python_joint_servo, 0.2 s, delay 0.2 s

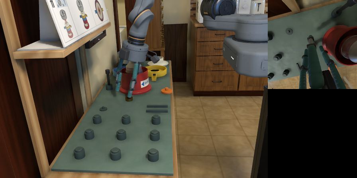R joints 41 -64 39 123 -49 9 37, 541 19 54, 25 0 -97, 48 -87 12, 58. Torso joints 830. Camera 374 932 434, 14 -92 -38, -99 -12 -6
arm.servo_j([0.722, -1.124, 0.675, 2.142, -0.856, 0.156, 0.645])
arm.gripper.move(0.058)
torso.move(0.830)

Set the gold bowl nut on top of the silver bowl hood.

arm.servo_j([0.814, -1.231, 0.763, 2.062, -0.907, 0.154, 0.712])
arm.gripper.move(0.053)
